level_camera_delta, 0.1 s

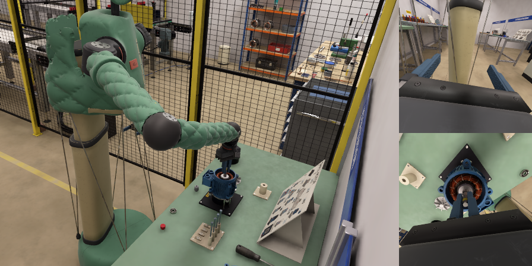R 187 847 1222, 0 100 0, -85 0 -53, 11. L -402 1040 1885, -52 -4 -86, -85 10 51, 110. Base. Camera 1036, 3 47 88, 100 -7 0

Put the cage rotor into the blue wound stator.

R499507500500500500489 L500500500 B500500500
